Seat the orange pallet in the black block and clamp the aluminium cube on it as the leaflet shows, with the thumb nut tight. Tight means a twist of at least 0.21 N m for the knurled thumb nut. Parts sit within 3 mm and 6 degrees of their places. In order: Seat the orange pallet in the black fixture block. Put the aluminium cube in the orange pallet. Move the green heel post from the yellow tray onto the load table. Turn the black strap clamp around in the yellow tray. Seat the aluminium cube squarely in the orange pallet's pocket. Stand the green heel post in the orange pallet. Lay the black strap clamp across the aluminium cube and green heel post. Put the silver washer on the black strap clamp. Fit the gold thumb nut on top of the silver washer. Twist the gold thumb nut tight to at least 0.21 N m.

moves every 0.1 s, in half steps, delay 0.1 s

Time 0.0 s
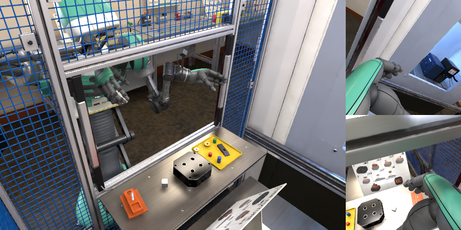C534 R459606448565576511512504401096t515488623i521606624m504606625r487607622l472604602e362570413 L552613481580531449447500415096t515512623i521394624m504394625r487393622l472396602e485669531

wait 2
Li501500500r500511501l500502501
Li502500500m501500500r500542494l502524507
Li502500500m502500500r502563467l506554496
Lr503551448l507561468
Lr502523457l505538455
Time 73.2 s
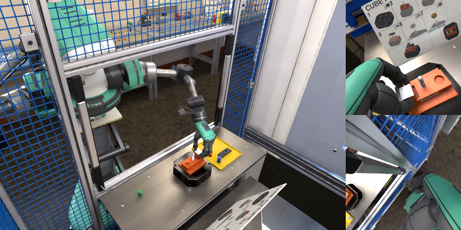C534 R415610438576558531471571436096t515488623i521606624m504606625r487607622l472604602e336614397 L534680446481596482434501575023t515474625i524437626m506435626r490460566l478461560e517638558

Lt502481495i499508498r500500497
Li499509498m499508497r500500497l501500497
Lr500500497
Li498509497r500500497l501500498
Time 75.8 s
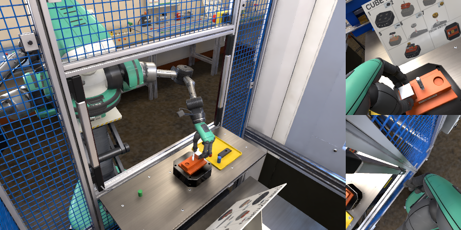C534 R415610438576558531471571436096t515488623i521606624m504606625r487607622l472604602e336614397 L534680445482596481432502573020t515471625i523436625m506436625r490458556l478459551e517639557

hold
hold
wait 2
L498500501
L500504503
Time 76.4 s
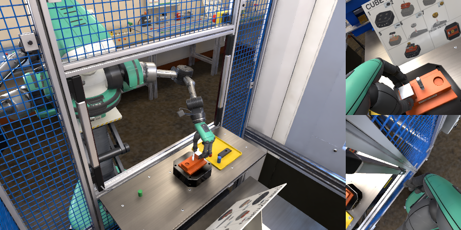C534 R415610438576558531471571436096t515488623i521606624m504606625r487607622l472604602e336614397 L534680445482596481432501573020t515471625i523436625m506436625r490458556l478459551e517639557

L501508502
hold
L500500500500500500500
Lt501482494m499507498r500499499l500499500
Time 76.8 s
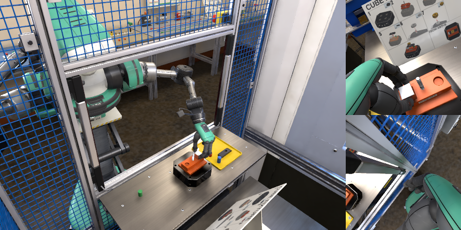C534 R415610438576558531471571436096t515488623i521606624m504606625r487607622l472604602e336614397 L534681445482596481432502573020t516472625i523436625m506436625r490458556l478459551e517639557

hold
hold
hold
hold
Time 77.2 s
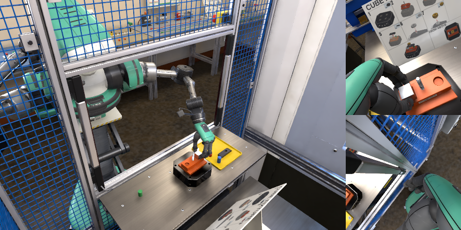C534 R415610438576558531471571436096t515488623i521606624m504606625r487607622l472604602e336614397 L534680445482596481432502573020t515471624i523436625m506436625r490457556l478458551e517639557

L501500502
L500496503
L498492501
L500492500501500502500
L500496500503500500500
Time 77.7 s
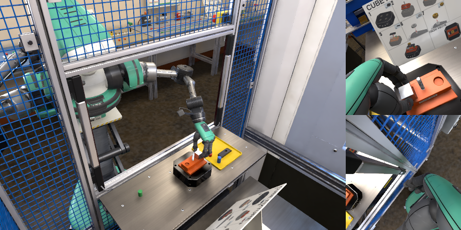C534 R415610438576558531471571436096t515488623i521606624m504606625r487607622l472604602e336614397 L534680445482596481432502573020t515471624i523436625m506436626r490457556l478458551e517639557

hold
hold
L500500500
L500502500
L500506500
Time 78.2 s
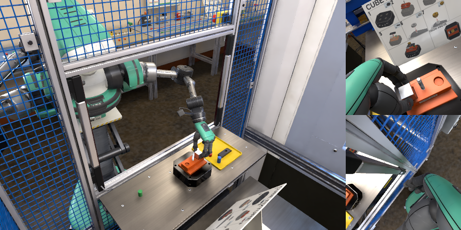C534 R415610438576558531471571436096t515488623i521606624m504606625r487607622l472604602e336614397 L534680445482597482432501573020t515471624i523436625m506436626r490457556l478458551e517639557

L500508500
L500508500
L500500500
hold
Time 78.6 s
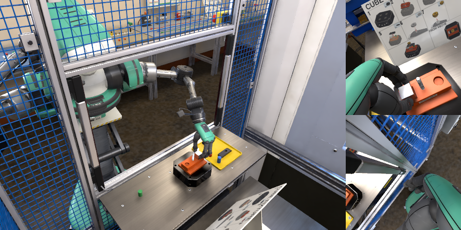C534 R415610438576558531471571436096t515488623i521606624m504606625r487607622l472604602e336614397 L534680445482597482432501573020t515471624i523436625m506436625r490457556l478458551e517639557

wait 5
L500502500
L498506501
L498508501
hold
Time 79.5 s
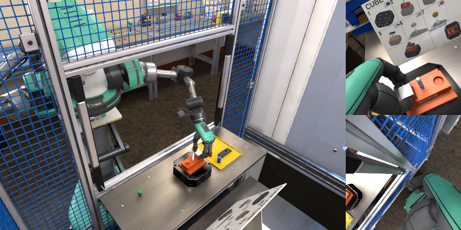C534 R415610438576558531471571436096t515488623i521606624m504606625r487607622l472604602e336614397 L534680445482597482432501573020t515471624i523436625m506436625r490457556l478458551e517639557

hold
L500500500
hold
hold
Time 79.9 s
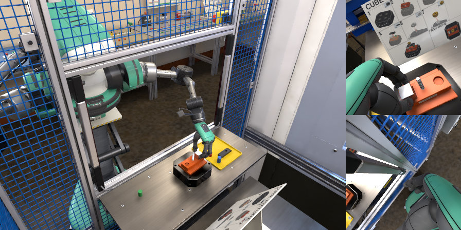C534 R415610438576558531471571436096t515488623i521606624m504606625r487607622l472604602e336614397 L534680445482597482432501573020t515471624i523436625m506436625r490457556l478458551e517640557

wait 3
L500500500t500490498i500505499m500504499
L500498500t500499500i500501500m500501500
Lt500501500i500499500m500499500
Lt500501500i500498500m500498500
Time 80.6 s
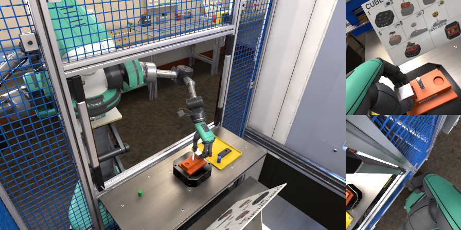C534 R415610438576558531471571436096t515488623i521606624m504606625r487607622l472604602e336614397 L534680445482597482432501573022t515473625i524435626m506436626r490457556l478458551e517640557

Lt500501500i500498500m500498500
Lt500502500i500497500m500497500
Lt500505500i500495500m500493500r500501502l500501501
Li500495500m500495500r500502506l501502505
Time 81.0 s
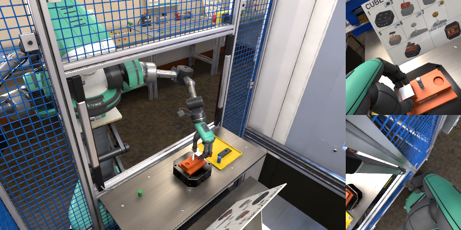C534 R415610438576558531471571436096t515488623i521606624m504606625r487607622l472604602e336614397 L534680445482597482432501573027t515475625i523432626m506433625r490457556l478458551e517640556

Lr500501504l501501503
Lr500502504l501501505
L498496501r500501505l501501504
L498476501
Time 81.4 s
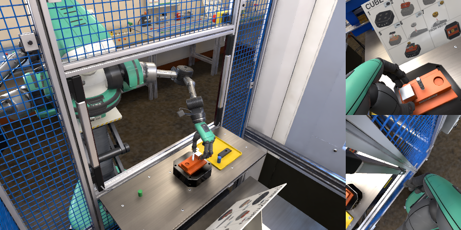C534 R415610438576558531471571436096t515488623i521606624m504606625r487607622l472604602e336614397 L534680445482597482432501573035t515479625i524428626m506428626r490460561l478460556e517640556

L496454498l500500502
L479442486499506493500r500500502l500500501
L455448472499512486500l500500501
L435480460498518478500
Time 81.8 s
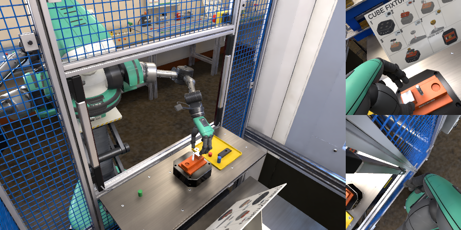C534 R415610438576558531471571436096t515488623i521606624m504606625r487607622l472604602e336614397 L531671443485597482434503575036t515479625i524428626m506428626r490460566l479461559e518639555

L420514451497522477500
L413532449497522477500
L413536449497522477500
L416538449498524481500
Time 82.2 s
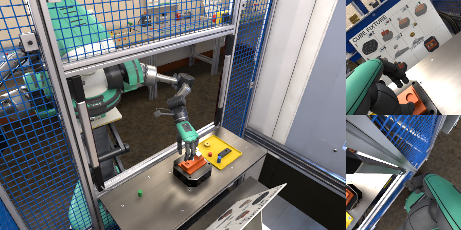C534 R415610438576558531471571436096t515488623i521606624m504606625r487607622l472604602e336614397 L515674433498598482448515584036t515479625i524428626m506428626r490460566l479461559e518646546

L416536449498524488500
L418536448503524495500
L419536447508526497500e487530429
L419536447512526498500
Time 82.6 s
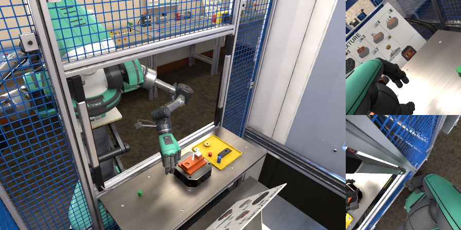C534 R415610438576558531471571436096t515488623i521606624m504606625r487607622l472604602e336614397 L497682422503599483465517592036t515479625i524428626m506428626r490460566l479461559e516657533

L419534447514526502500
L423534451515524503500
L431530455514522502500
L447522465511516501500
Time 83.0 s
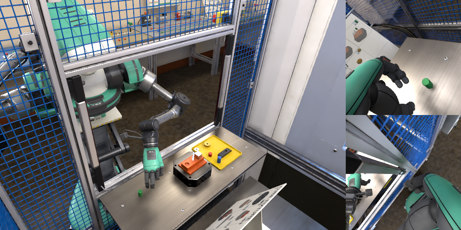C534 R415610438576558531471571436096t515488623i521606624m504606625r487607622l472604602e336614397 L481690411500600494483506598036t515479625i524428626m506428626r490460566l479461559e511662516

L464514477507510499500
L483506488503506500500
hold
hold
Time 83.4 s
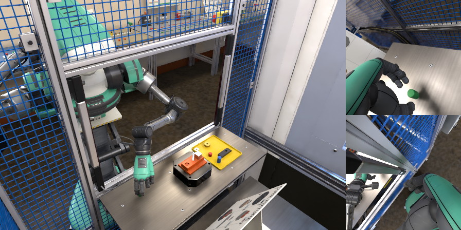C534 R415610438576558531471571436096t515488623i521606624m504606625r487607622l472604602e336614397 L474692407500600499490501599036t515479625i524428626m506428626r490460566l479461559e508663507

hold
hold
L500512500
L500524500
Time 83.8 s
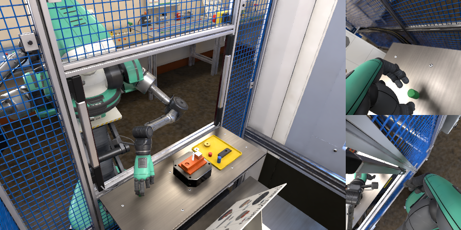C534 R415610438576558531471571436096t515488623i521606624m504606625r487607622l472604602e336614397 L474692407500600498490502599036t515479625i524428626m506428626r490460566l479461559e508663507

L500528500499498498500
L500520500
L498512501500500500500
hold
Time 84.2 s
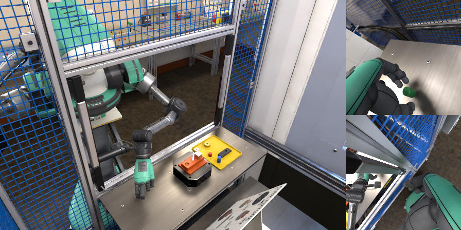C534 R415610438576558531471571436096t515488623i521606624m504606625r487607622l472604602e336614397 L474698407500600498489502599036t515479625i524428626m506428626r490460566l479461559e507665508

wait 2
Lt500494500i500506500m500505500
hold
Lt500494500i500506500m500505500
Lt500494500i500506500m500506500
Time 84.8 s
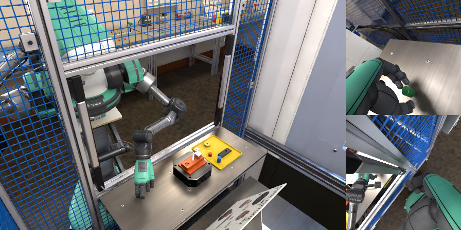C534 R415610438576558531471571436096t515488623i521606624m504606625r487607622l472604602e336614397 L474698407500600498489502599027t515475625i524432626m506432626r490460566l479461559e507665508

Lt500495500i500506500m500505500
Lt500495500i500506500m500506500
Lt500495500i500506500m500506500
Lt500499500i500502500m500506500
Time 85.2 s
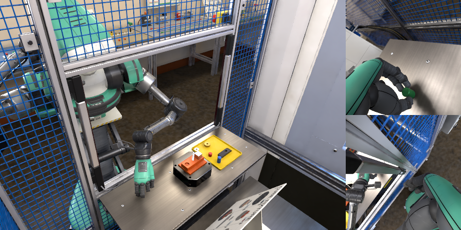C534 R415610438576558531471571436096t515488623i521606624m504606625r487607622l472604602e336614397 L474698407500600498489502599015t515469625i524439626m506438626r490460566l479461559e507665508

Li500501499m500506499
Lm500506499
Lt501490497i499506498m500502498r500500499
Lt501484495i499508498m500503498r500500497l501500497
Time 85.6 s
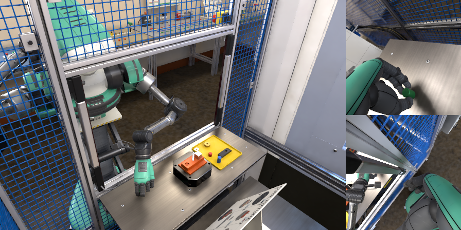C534 R415610438576558531471571436096t515488623i521606624m504606625r487607622l472604602e336614397 L474698407500600498489502599012t515470625i524440626m506444626r490460566l479461559e507665508

Lt501485496
Lt502485496i498509498m500505498r500500497
Li498509497r500500497l501500498
Lm500506497l501500498
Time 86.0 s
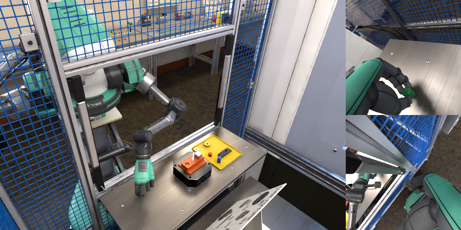C534 R415610438576558531471571436096t515488623i521606624m504606625r487607622l472604602e336614397 L474698407500600498489502599009t514466624i524441626m506443625r490460563l479461557e507665508

Li498510497r500500497l500500498
Lt502485495r500500497l500500498
Li498510497l500500498
Lt503484495r500499498l500499498
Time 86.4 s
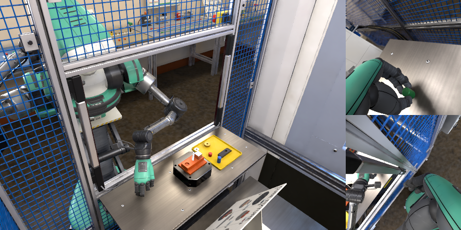C534 R415610438576558531471571436096t515488623i521606624m504606625r487607622l472604602e336614397 L474698407500600498489502599009t514467625i524441626m506444625r490460560l479461554e507665508

L504488502i498510496r500499498l500499498
L509468505m499506497
L528456516500498500500t503483495i497511496r500499499l500499499e522476515
L556458532500494500500
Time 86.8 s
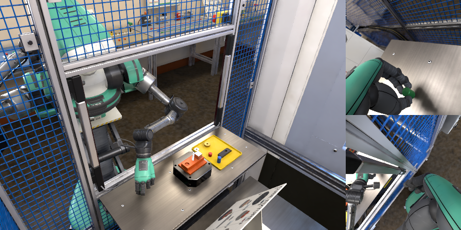C534 R415610438576558531471571436096t515488623i521606624m504606625r487607622l472604602e336614397 L475695407500600498489502599009t514466625i525442626m506444625r490460557l479460552e508664509

L578462543500492500500t504482494i497512496m500506497r499498499l500499499
L584466548500492500500i497513495
L585466550500492500500
L584466548503492500500r500499499
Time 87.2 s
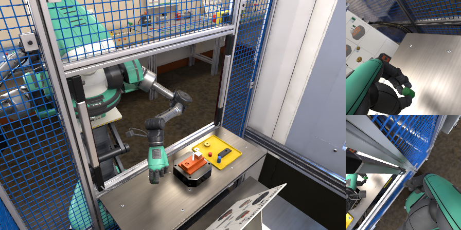C534 R415610438576558531471571436096t515488623i521606624m504606625r487607622l472604602e336614397 L490687415501600498484502599008t515466625i525441626m506444625r490458556l478458551e514658519

L584466548503492500500
L584466548500492500500
L583466547500494500500
L579468545502494499500e511462550
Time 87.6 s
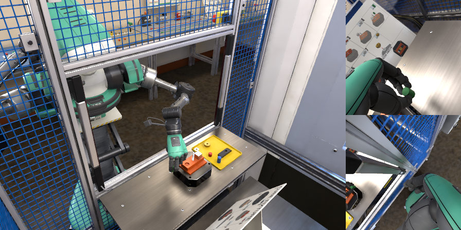C534 R415610438576558531471571436096t515488623i521606624m504606625r487607622l472604602e336614397 L508679426500600498478502598008t514466625i524441626m506444625r490457556l478458551e518652532

L561482536502494499500
L537502521
L517512509
hold
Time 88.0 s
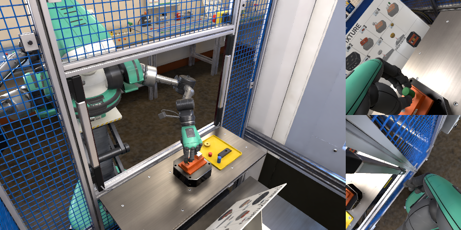C534 R415610438576558531471571436096t515488623i521606624m504606625r487607622l472604602e336614397 L521676433501600498475502597008t514466625i524441626m506444625r490457556l478458551e519646540

hold
hold
L500500500498498501500
L500502500497498502500
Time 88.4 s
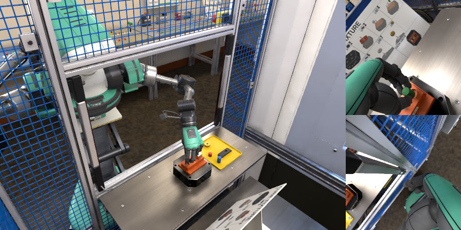C534 R415610438576558531471571436096t515488623i521606624m504606625r487607622l472604602e336614397 L521677433501600499475502597008t514466625i524441626m506444625r490457556l478458551e519646541

L500502500497500502500t504482494i497514495m500505498
L500502500497500502500
L502502499497500502500
L500502500497500502500
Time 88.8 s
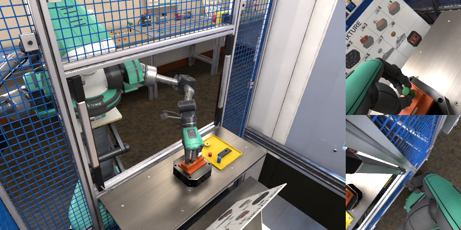C534 R415610438576558531471571436096t515488623i521606624m504606625r487607622l472604602e336614397 L521678433499600496474503597008t515466625i525441626m506444625r490457556l478458551e519646542

L500502500498500504500
hold
L500500500498500501500
hold
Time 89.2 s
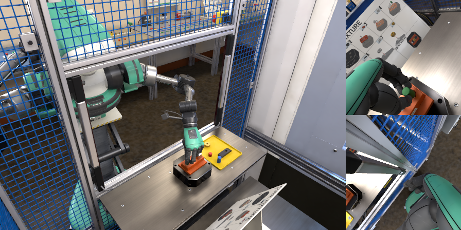C534 R415610438576558531471571436096t515488623i521606624m504606625r487607622l472604602e336614397 L521678433497600495474504597008t515466625i525441626m506444625r490457556l478458551e519646542

hold
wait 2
L502500499t505482494i496515494
L503502500499500498500
hold
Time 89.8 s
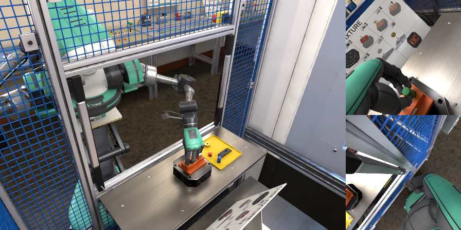C534 R415610438576558531471571436096t515488623i521606624m504606625r487607622l472604602e336614397 L522678433497600494474505596008t515466625i524441626m506444625r490457556l478458551e519647543

L500502500
L500502500m500504499
L500504500
L500506500
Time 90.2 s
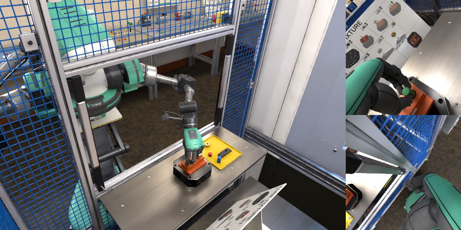C534 R415610438576558531471571436096t515488623i521606624m504606625r487607622l472604602e336614397 L522679433497600494474505596008t515466625i524441626m506445625r490457556l478458551e519647543

L498508501
L500498500
hold
hold
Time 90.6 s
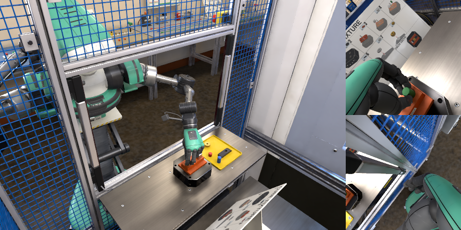C534 R415610438576558531471571436096t515488623i521606624m504606625r487607622l472604602e336614397 L522679433497600494474505596008t515466625i524441626m506445625r490457556l478458551e519647543

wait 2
L500500500
hold
L498498501
L498496501
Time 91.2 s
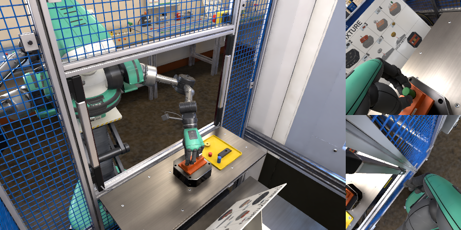C534 R415610438576558531471571436096t515488623i521606624m504606625r487607622l472604602e336614397 L522679433497600494474505596008t515466625i524441626m506445625r490457556l478458551e519647543

L500496500500500497500
L498498501t503482494m500503498
L498500501500500497500
hold
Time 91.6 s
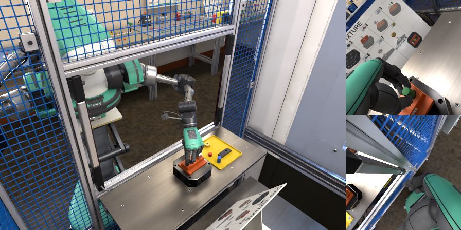C534 R415610438576558531471571436096t515488623i521606624m504606625r487607622l472604602e336614397 L522678433499600494474505596008t515466625i524441626m506445625r490457556l478458551e519647543

L500502500
L500504500
L500506500
L500508500
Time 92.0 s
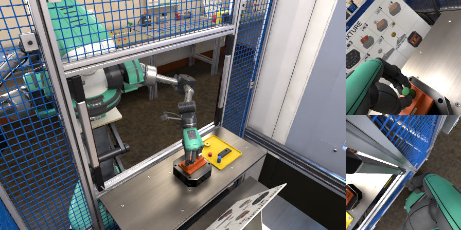C534 R415610438576558531471571436096t515488623i521606624m504606625r487607622l472604602e336614397 L522679433499600494474506596008t515466625i524441626m506444625r490457556l478458551e519647543

L500500500
L500494500
hold
hold
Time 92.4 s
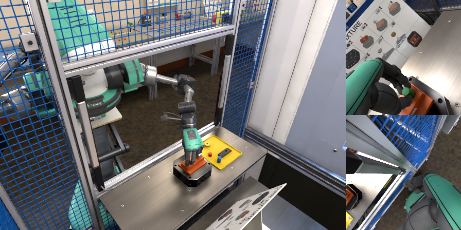C534 R415610438576558531471571436096t515488623i521606624m504606625r487607622l472604602e336614397 L522679433499600494474505596008t515466625i524441626m506444625r490457556l478458551e519647543

hold
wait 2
L500498500
L500494500
hold
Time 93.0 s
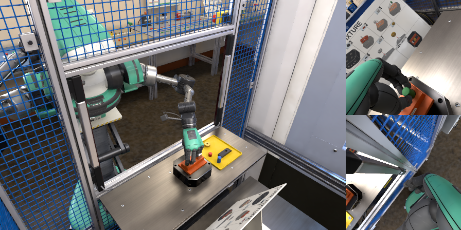C534 R415610438576558531471571436096t515488623i521606624m504606625r487607622l472604602e336614397 L522679433499600494474505596008t515466625i524441626m506444625r490457556l478458551e519647543

hold
hold
L500500500
L500502500
L500504500t503483494m500503499
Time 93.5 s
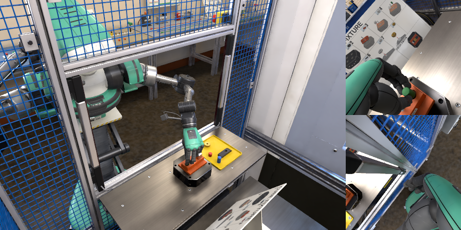C534 R415610438576558531471571436096t515488623i521606624m504606625r487607622l472604602e336614397 L522678433499600494474506596009t515466625i524441626m506444625r490457556l478458551e519647543

L498506501
L498506501
L501508502
L502506499
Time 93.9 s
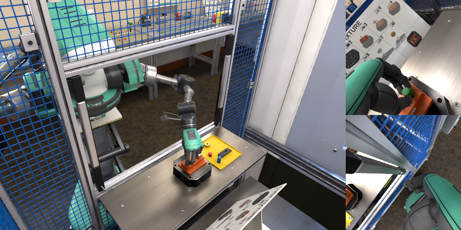C534 R415610438576558531471571436096t515488623i521606624m504606625r487607622l472604602e336614397 L521680433499600494474505596009t514466625i524441626m506444625r490457556l478458551e519647543

L500504500
L500500500
hold
hold
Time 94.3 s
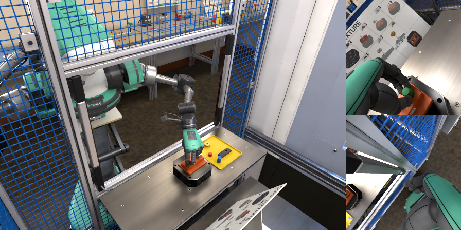C534 R415610438576558531471571436096t515488623i521606624m504606625r487607622l472604602e336614397 L522680433499600494474506596009t514466625i524441626m506444625r490457556l478458551e519647543

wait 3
L500498500t502490497i498509497m500501500
Lt500498500i500502500
Lt500501500i500499500m500499500
Lt500501500i500499500m500498500
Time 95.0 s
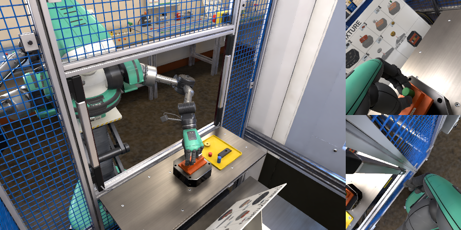C534 R415610438576558531471571436096t515488623i521606624m504606625r487607622l472604602e336614397 L522680433499600494474505596010t514467625i524441626m506444626r490457556l478458551e519647543

Lt500502500i499498500m500497500
L500498500t500502500i499498500m500497500
Lt501506500i500493499m500491500r500502502l500501502
Li500493499m500491500r500501503l500501503
